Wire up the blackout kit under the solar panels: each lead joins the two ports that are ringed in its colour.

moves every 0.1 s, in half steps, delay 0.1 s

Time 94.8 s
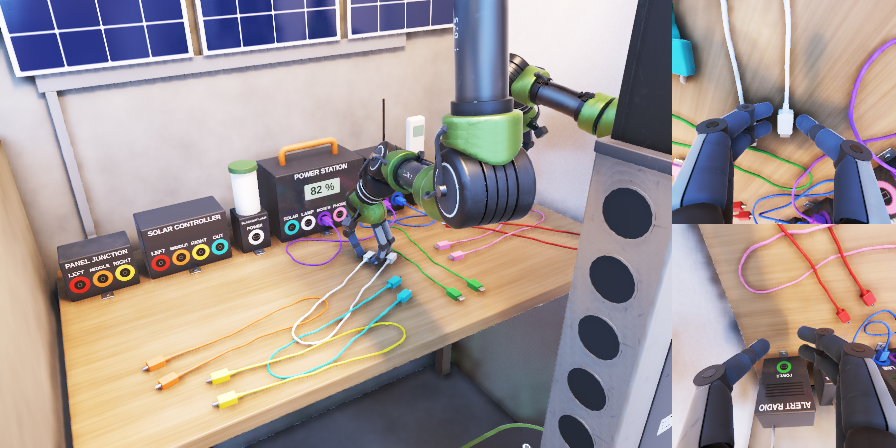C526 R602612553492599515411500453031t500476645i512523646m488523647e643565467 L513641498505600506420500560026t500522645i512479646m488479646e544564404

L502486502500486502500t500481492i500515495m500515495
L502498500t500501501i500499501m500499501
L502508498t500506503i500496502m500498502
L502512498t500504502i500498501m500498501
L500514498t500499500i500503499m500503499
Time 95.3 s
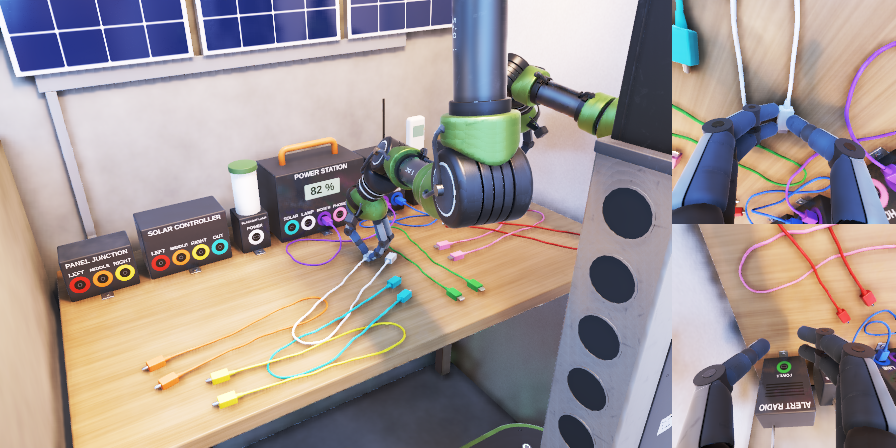C526 R602612553492599515412500453031t500476645i512523646m488523647e643565467 L513640499503600506416500554012t500514643i512484646m488485646e544564404

Lt500498500m500503499
Lt500498501
Lt500499501m500501500
L505506495t500498501i500502500m500502500
L505498495t500497499i500503499m500503499
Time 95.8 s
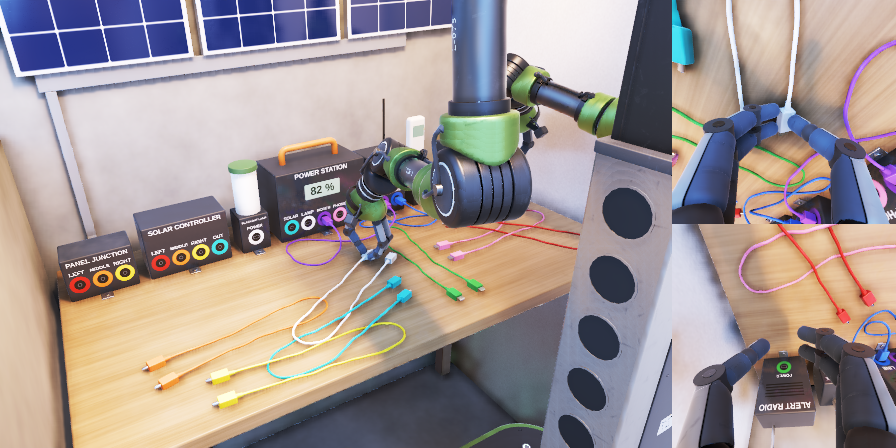C526 R602612553492599515412500453031t500476645i512523646m488523647e643565468 L513640499503600506416499554009t500512643i512487645m488487645e543564404

L505486495t500500501i500501500m500501500
L503470496m500501500
L500458498t500500501i500501500m500502499
L500454498t500498500i500502500m500503500
L500464498t500496499i500503500m500503499
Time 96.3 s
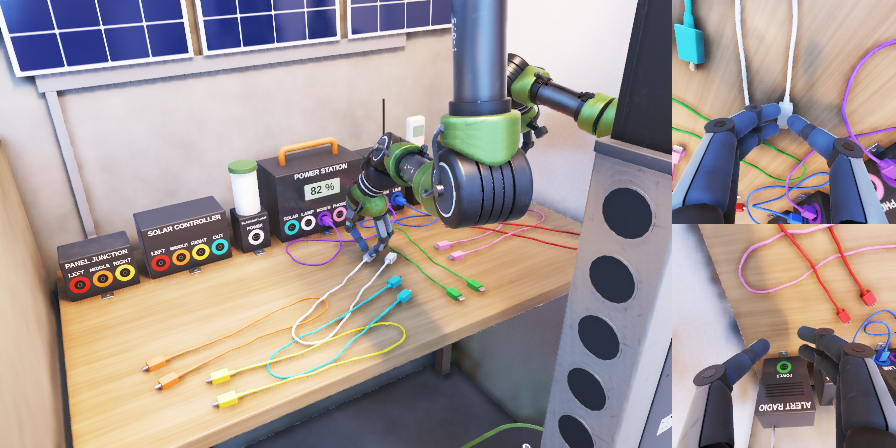C526 R602612553492599515411500453031t500476645i512523646m488523647e643565467 L513637499503600506416500554007t500512644i512488645m488488645e544564403

L501478496t500499502i500501502m500501502
Li500501502m500501502
L500496498t500499502i500502501m500502501
Lt500497501i500505500m500505500
Lt500507500i500494500m500494500
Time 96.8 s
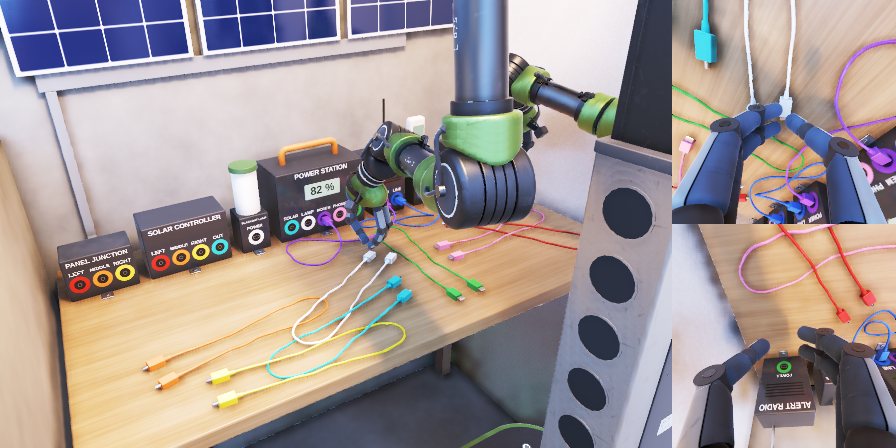C526 R602612553492599515411500453031t500476645i512523646m488523647e643565467 L513632499503600506416500554003t500510645i512490647m488490647e544563403

L500494498t500515500i500486500m500485500
L500490498m500485500
Li500490500
hold
hold
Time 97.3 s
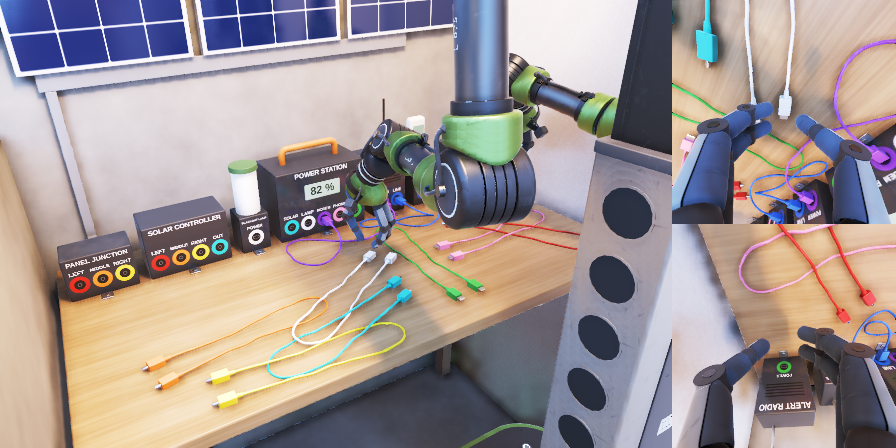C526 R602612553492599515411500453031t500476645i512523646m488523647e643565467 L513631499503600506416500554027t500523646i512479647m488478647e544563402

hold
L502516498
L502534500
L502548500
L500550500t500496500i500504500m500504500
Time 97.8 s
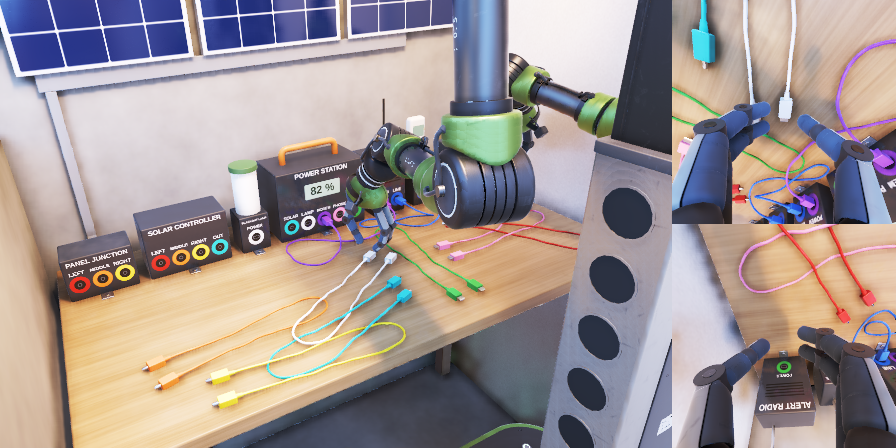C526 R602612553492599515412500453031t500476645i512523646m488523647e643565467 L513634499503600506416500554030t500524646i512477647m488477647e544563403

L500542500t500495500i500505500m500505500
L500530498t500495500i500505500m500505500
L500518498t500495500i500505500m500505500
Lt500495500i500505500m500505500
Lt500495500i500505500m500505500
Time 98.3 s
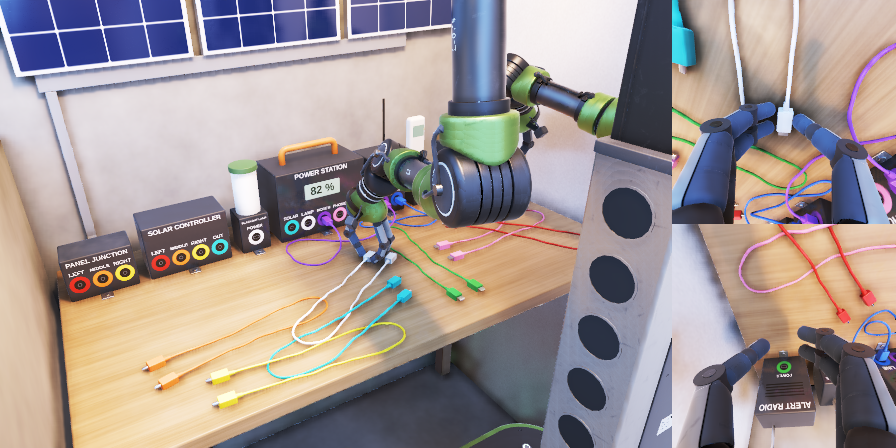C526 R602612553492599515411500453031t500476645i512523646m488523647e643565467 L513641499503600506416500554018t500518646i512483647m488483647e543564404

Lt500495500i500505500m500505500
Lt500492497i500506498m500506498
L500500498t500476487i500518492m500518492
L500494498t500464475i500530484m500529484
L500484498t500461471i500533481m500533480
L500468498t500463473i500534480m500534480
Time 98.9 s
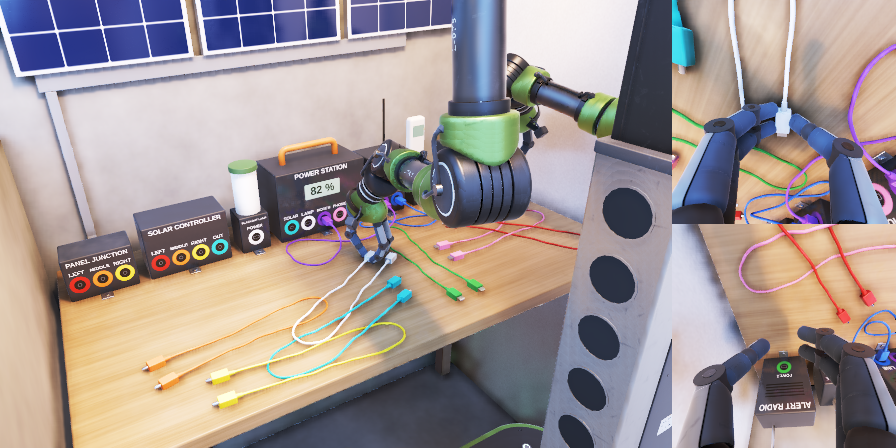C526 R602612553492599515411500453031t500476645i512523646m488523647e643565467 L513641499503600505416500554010t500513644i512485647m488485647e543564405

L502456498i500535480m500535480
L502452498t500464475
L502458498
L500470498
hold
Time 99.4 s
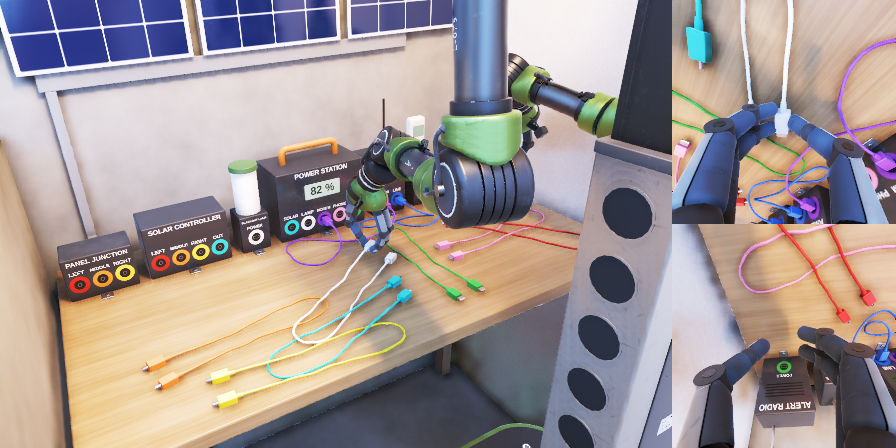C526 R602612553492599515411500453031t500476645i512523646m488523647e643565468 L513634499503600506416500554009t500512643i512485647m488485647e544564403

hold
hold
hold
L484494499
L465486499
L441480498500492498500
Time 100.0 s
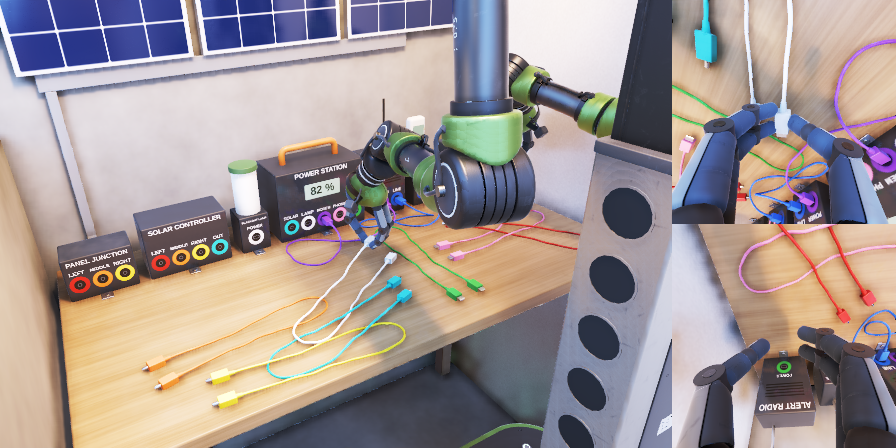C526 R602612553492599515411500453031t500476645i512523646m488523647e643565467 L513632499503600506416500554009t500512643i512485647m488485647e544563403

L419476498500484498500
L396476497498470498500
L380480496499460496500t500465476i500535479m500535479
L370486496499446494500
L366492495499436494500
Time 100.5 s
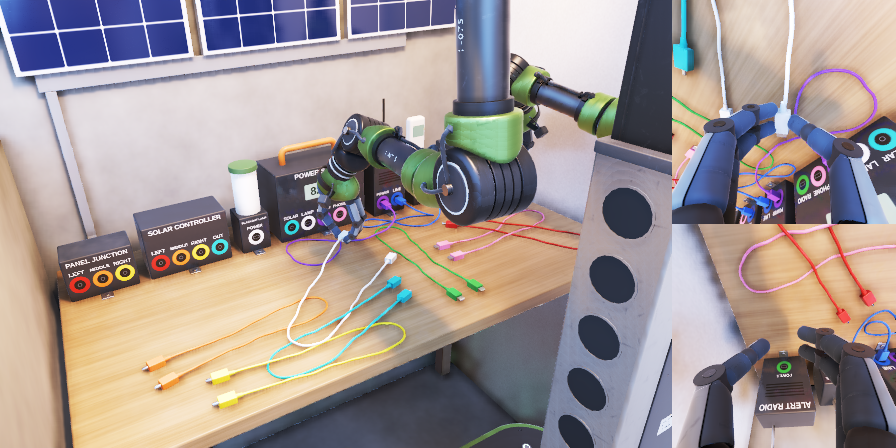C526 R602612553492599515411500453031t500476645i512523646m488523647e643565467 L497628499505600506410502543009t500512643i512485646m488485647e546565410

L371498494499428494500
L378504496499424494500
L388510498499422494500
L398516502501422494500
L408522510501428494500
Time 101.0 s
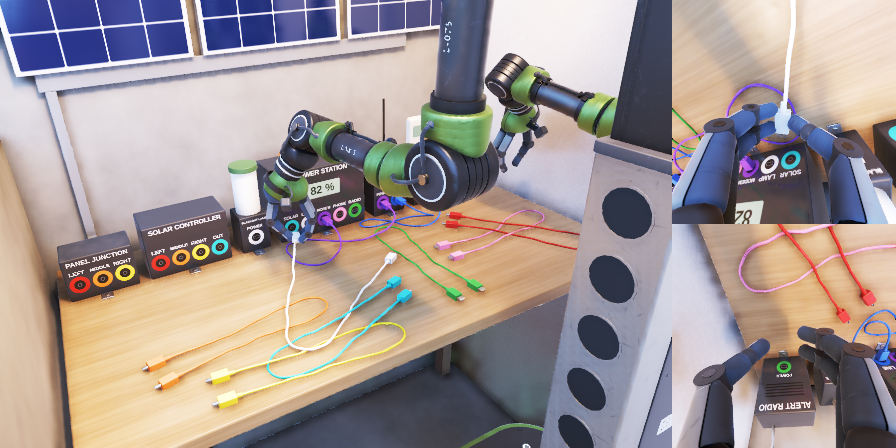C526 R602612553492599515411500453031t500476645i512523646m488523647e643565467 L471628498507599509400508497009t500512643i512485646m488485647e538566426

L423526517501438494500
L440526523501456496500
L460524527500474498500
L478516520
hold
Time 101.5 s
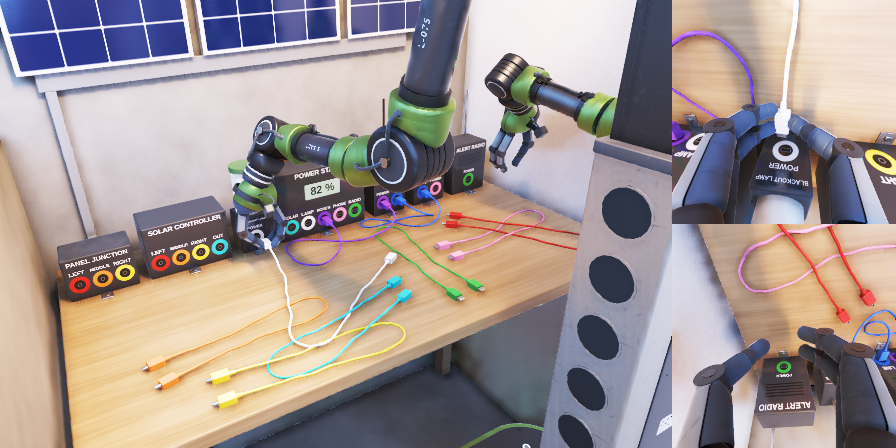C526 R602612553492599515412500453031t500476645i512523646m488523647e643565467 L456633502507599512410512459009t500512643i512485646m488485647e526564439

hold
Lt500465477i500536479m500536478
hold
L500500498
L500500502
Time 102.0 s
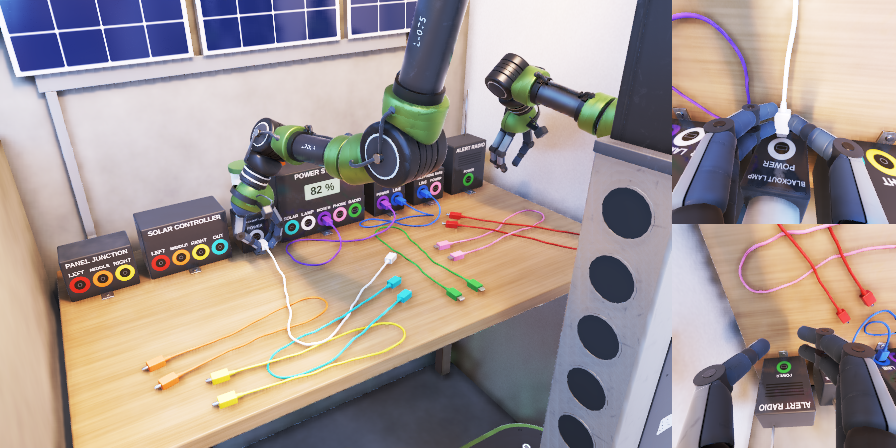C526 R602612553492599515412500453031t500476645i512523646m488523647e643565467 L455634503507599512410511457009t500512644i512485646m488485647e524563441

L497500505500498502500
L496498509
L496498511
L494496511500500502500
L494498511500500502500
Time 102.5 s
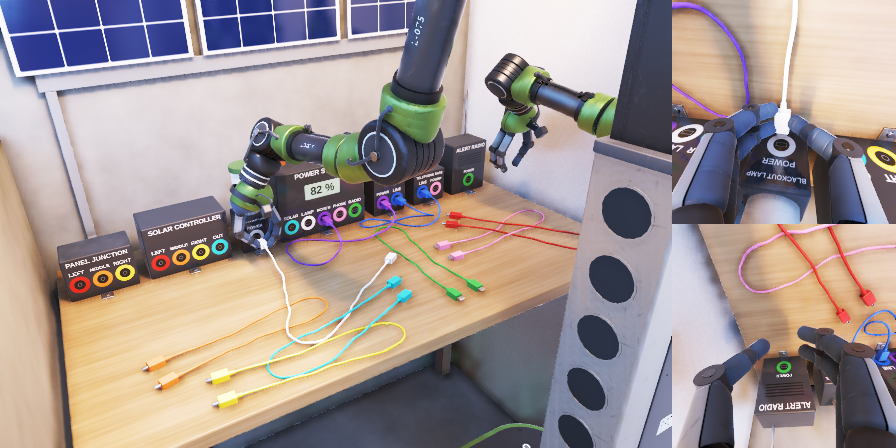C526 R602612553492599515411500453031t500476645i512523646m488523647e643565467 L454634505506599512411511456009t500512644i512485646m488485647e523563442

L494498511
L493498513
L493498513t500466478i500536478
L493498513
L496498511
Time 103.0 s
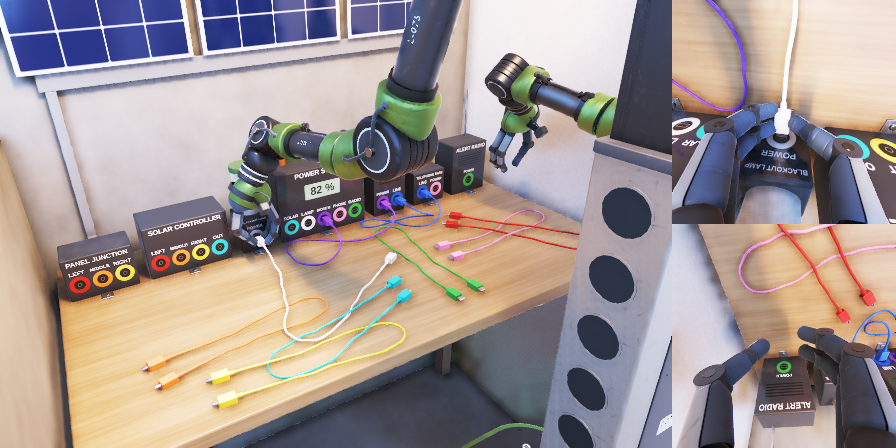C526 R602612553492599515411500453031t500476645i512523646m488523647e643565467 L452634508505599512411510456009t500512644i512485646m488486647e521562444

L493496513
L493496515
L491496516
L490496520502500502500
L487496522
